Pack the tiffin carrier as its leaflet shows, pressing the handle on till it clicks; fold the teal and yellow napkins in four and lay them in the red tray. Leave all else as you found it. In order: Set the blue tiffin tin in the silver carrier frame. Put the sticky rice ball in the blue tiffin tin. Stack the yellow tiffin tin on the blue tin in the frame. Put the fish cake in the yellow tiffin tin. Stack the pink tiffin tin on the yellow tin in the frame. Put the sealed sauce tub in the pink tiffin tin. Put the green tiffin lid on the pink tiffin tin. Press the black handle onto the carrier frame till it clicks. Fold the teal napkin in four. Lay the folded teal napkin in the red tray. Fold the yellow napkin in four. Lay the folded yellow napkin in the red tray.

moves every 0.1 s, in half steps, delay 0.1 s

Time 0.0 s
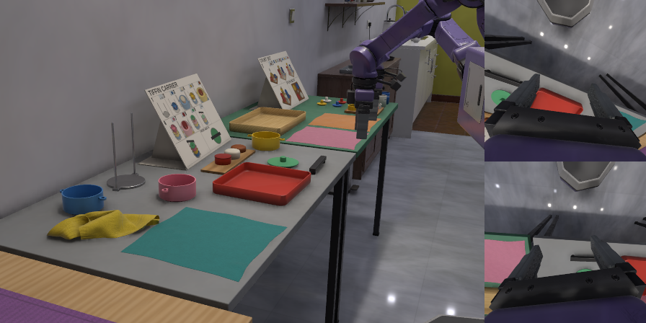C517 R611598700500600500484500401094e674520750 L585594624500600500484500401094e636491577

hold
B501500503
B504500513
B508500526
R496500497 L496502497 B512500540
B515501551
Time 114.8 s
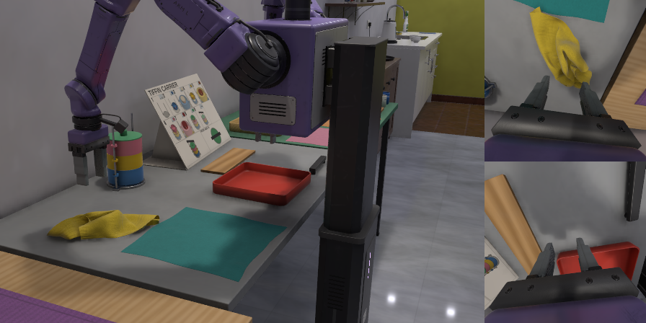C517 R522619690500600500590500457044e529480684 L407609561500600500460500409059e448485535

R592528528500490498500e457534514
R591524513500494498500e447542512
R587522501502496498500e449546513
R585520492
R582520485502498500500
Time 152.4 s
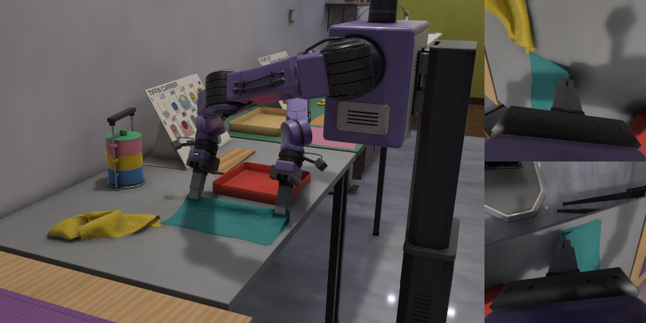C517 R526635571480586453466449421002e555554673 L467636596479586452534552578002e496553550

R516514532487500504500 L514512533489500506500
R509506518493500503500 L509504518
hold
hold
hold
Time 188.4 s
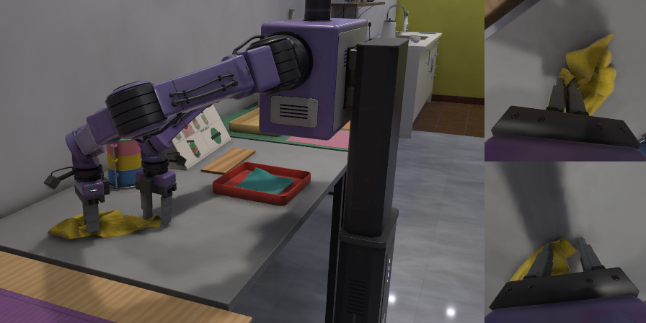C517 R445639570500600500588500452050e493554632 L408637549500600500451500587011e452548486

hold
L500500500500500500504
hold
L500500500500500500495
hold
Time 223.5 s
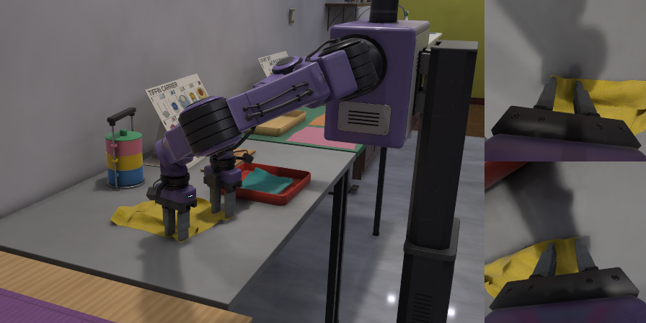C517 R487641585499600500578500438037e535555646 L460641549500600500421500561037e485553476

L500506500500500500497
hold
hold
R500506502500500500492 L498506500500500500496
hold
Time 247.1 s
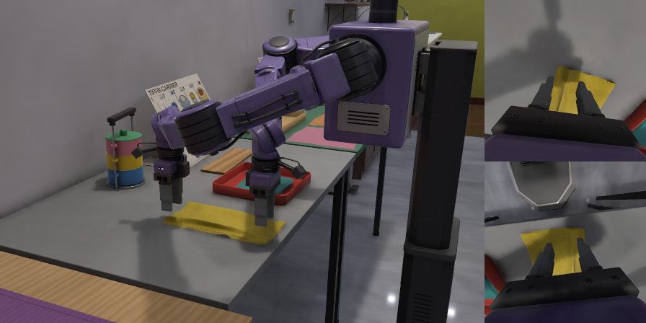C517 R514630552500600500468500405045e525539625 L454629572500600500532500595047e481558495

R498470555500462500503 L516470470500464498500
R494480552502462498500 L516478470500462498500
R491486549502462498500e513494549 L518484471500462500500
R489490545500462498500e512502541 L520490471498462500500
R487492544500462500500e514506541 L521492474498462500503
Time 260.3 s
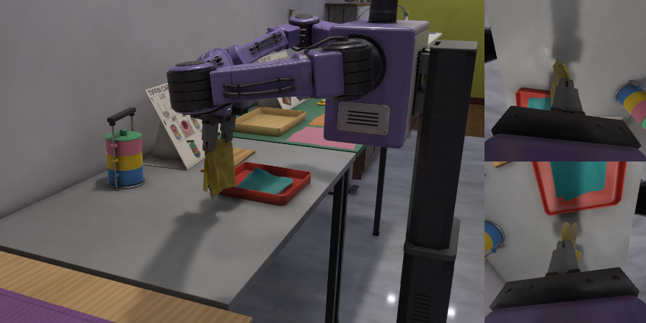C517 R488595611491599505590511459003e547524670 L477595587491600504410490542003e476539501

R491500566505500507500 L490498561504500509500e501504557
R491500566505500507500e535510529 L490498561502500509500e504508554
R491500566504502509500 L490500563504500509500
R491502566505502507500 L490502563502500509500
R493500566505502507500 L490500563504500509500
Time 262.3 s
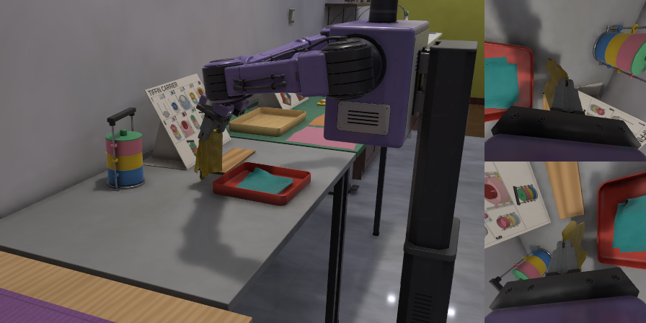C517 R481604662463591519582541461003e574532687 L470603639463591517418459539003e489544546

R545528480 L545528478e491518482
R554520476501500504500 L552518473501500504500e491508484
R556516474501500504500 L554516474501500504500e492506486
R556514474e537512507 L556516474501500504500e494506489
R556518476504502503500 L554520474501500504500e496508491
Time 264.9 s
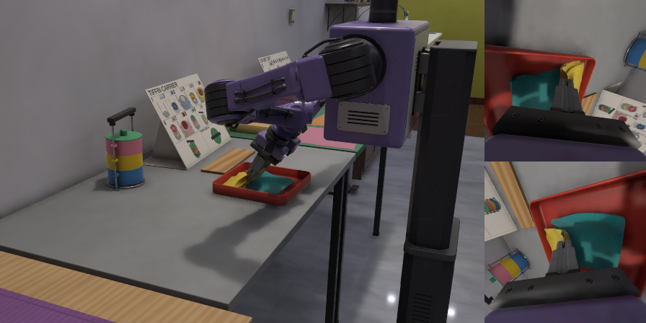C517 R519626646451584523576554463003e596544690 L508626623451584523424446536003e491557542

R533520486 L533520486e511516506
R535520486 L533518486
R535518486 L536518484
R535518486 L535518486502500502500
R529514489 L529514489
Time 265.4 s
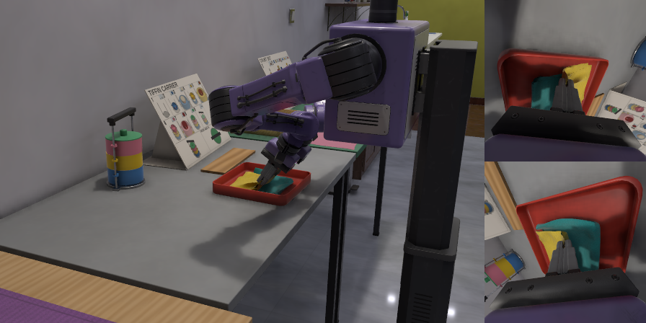C517 R526631643450584524575555464003e598546689 L515631620451584523424446536003e493559543

R522512490 L522512490
R511506494
hold
R502500500
hold
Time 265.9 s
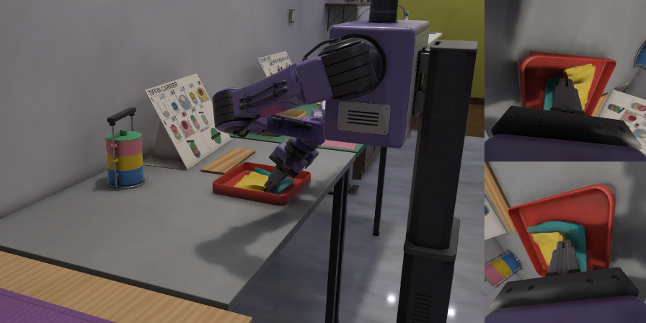C517 R530633641450584524575555464003e599547689 L519633618451584524425445536003e495560545

hold
hold
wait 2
R500500500500500500511 L500500500500500500511
hold
hold
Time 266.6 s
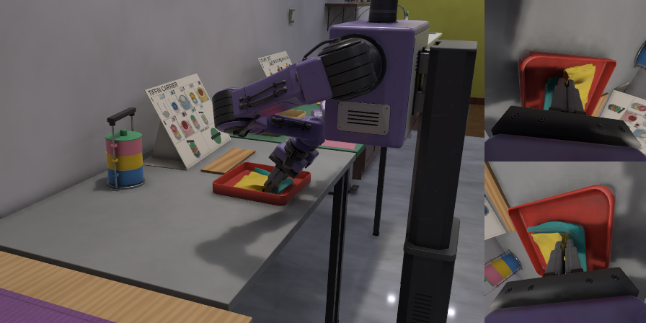C517 R530633641451584524575555464014e599547689 L519633618451584524425445536014e495560545

hold
R500500500500500500510 L500500500500500500510
hold
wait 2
R500498498 L500498498
R502494498499500496500 L503494496497500495500
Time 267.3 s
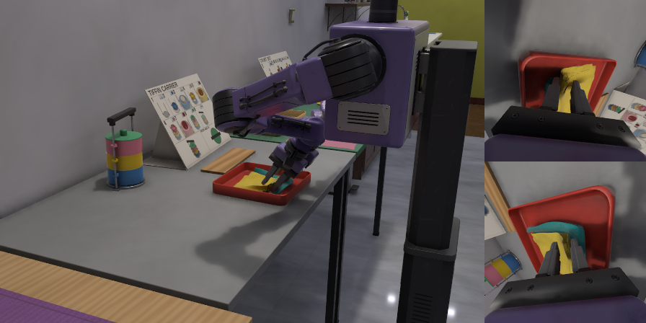C517 R530633641450584524575555464024e599547689 L519633618451584524425445536024e495560545

R505490497496500489500 L505488497494500491500e495500493
R509484498493500484500 L509482496491500484500
R511478496492500480503 L511478494490500480503
R511474496490500478500 L512474492490500478500
R511470496488500475500 L509472494490500478500
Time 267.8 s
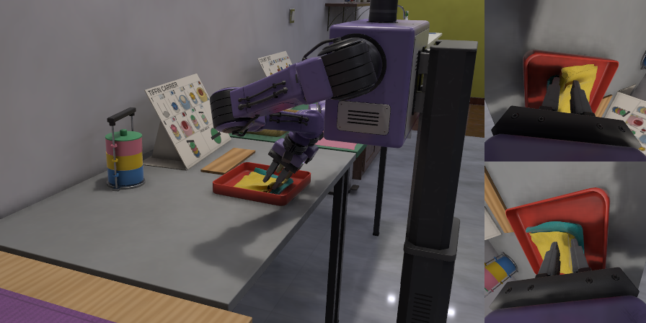C517 R532630641458588521580547462025e600544689 L521630617458589520420454539027e493560543

R509470498488500477500 L505472493490500478500
R505470497488500477500 L503472494488500477500e488494488
R502472498490500478500 L501472494488500477500
R502472498490500478500 L499472496490500478500
R500476500491500482500 L499476496491500482500
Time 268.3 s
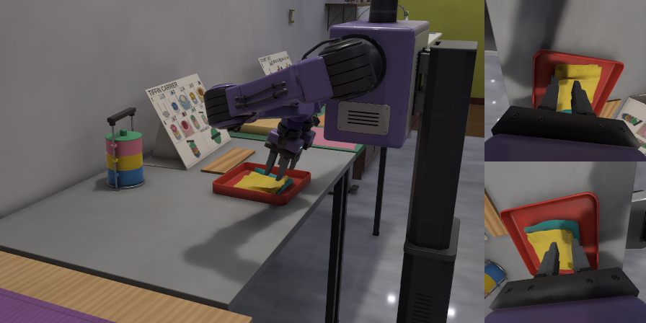C517 R534624640475596512587528459027e601540690 L522624616475596512413472542027e490557540

R500480500492500486505 L499478496493500484506
R498478502494500489500 L496472491492498486500
R497468506494500489508 L490458486492496486510e485484483
R492452511493500484500 L485438473491494482500e477474473
R491438517491500482507 L477426459490494478507e469466459
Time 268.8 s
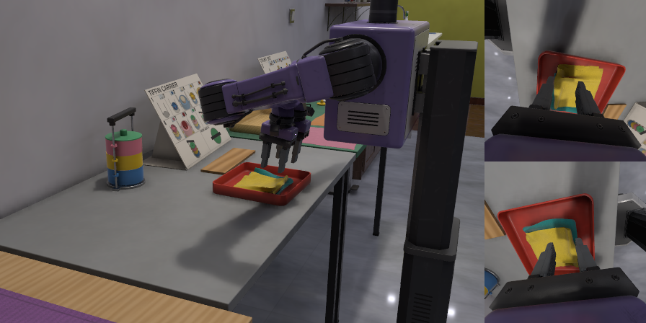C517 R533618641486599507589515457040e600537690 L521617614488599506410486542043e488554538

R493436527491502482500 L467430439492492480500e463464440
R501440539493504484506 L460446421494490487504e461468419
R510454553496506489500 L455464408495490493500e465476408
R519464563497508493505 L453476403496490497505e470478401
R523476570498508498500 L452482401498490500500e479484396
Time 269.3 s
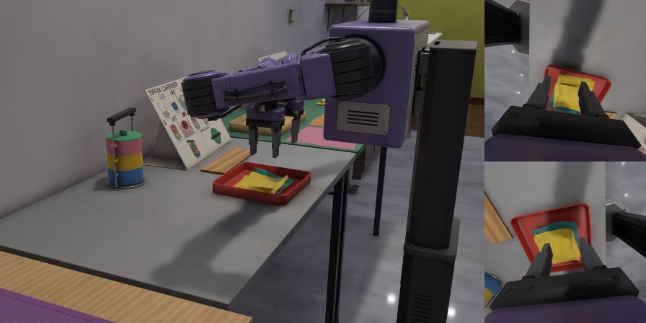C517 R533605648499600501589502455053e603532690 L514603600500600501407500537054e480547523

R525480572500508498505 L454484402498490502504e486486393
R525482570500508500500 L452484401498490502500
R525482570500510500505 L452484401498490500505
R527482570500510500500 L452484401500490500500e510482382
R526482568500508498500 L453484403500490500500e520486386
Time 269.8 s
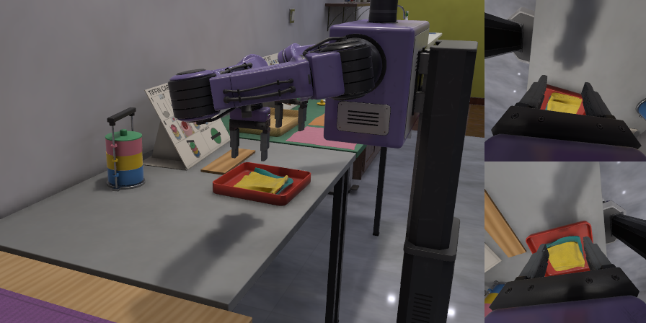C517 R538600664500600500586500449068e618533688 L503599578500600500404500529068e477543498

R521484559502506498500 L461488417498492500500e522488406
R516488544502504500500 L469492437498494500500e521490435
R509494526 L482496464498496500500e513496464
R504498511500502500503 L492498486498498502503
hold
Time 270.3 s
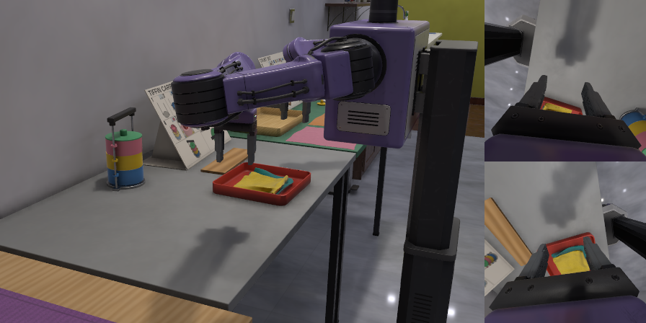C517 R543596676500600500584501445068e626534685 L495596561500600500403500524068e481541478

L500500500
L500500500500500500500
L500500498
hold
R500500500
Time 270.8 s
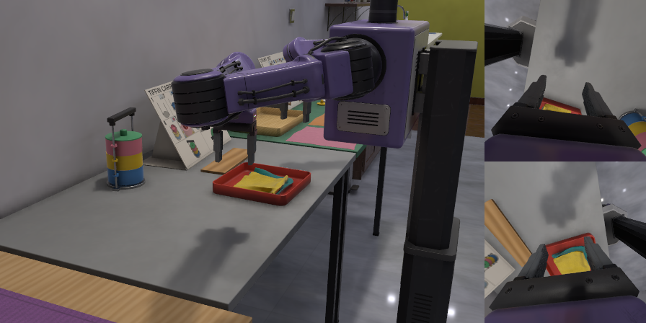C517 R543596676500600500583500445071e626534685 L495596561500600500403500524071e481541478

hold
hold
hold
hold
L498502500
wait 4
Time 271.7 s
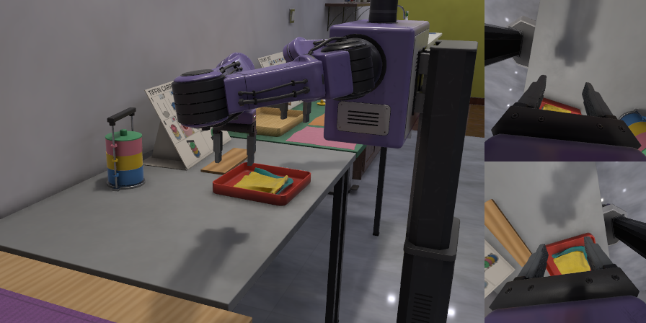C517 R543596676500600500583500445071e626534685 L495597561500600500403500524071e481541478

hold
hold
hold
hold
hold
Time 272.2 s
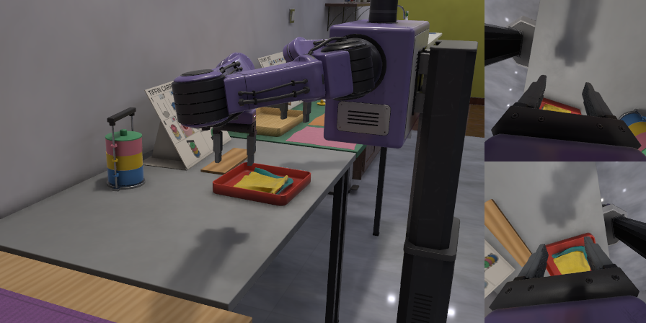C517 R543596676500600500583500445071e626534685 L495597561500600500403500524071e481541478

hold
hold
hold
hold
hold
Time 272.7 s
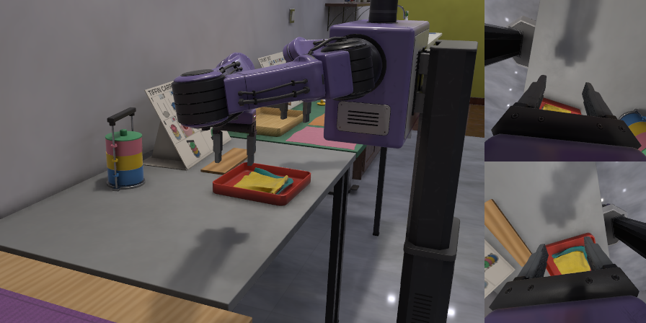C517 R543596676500600500583500445071e626534685 L495597561500600500403500524071e481541478

done
